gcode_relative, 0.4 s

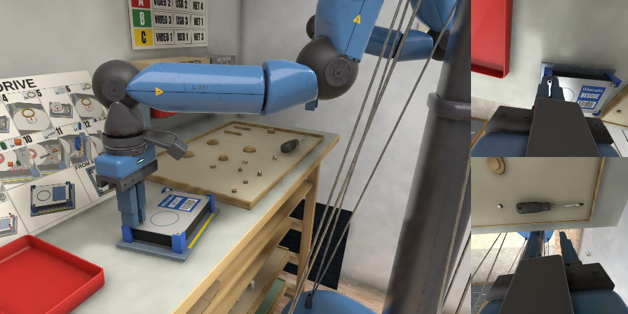R 218 -223 151, 0 0 -100, -4 -100 0, 40. L 430 400 58, 0 0 -100, -3 -100 0, 8. Base. Camera 101 806 360, 31 -88 -36, -94 -34 2

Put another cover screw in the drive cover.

T2 G91 G1 X0.0 Y0.0 Z12.7 A0.0 B0.0 C0.0 S3.8
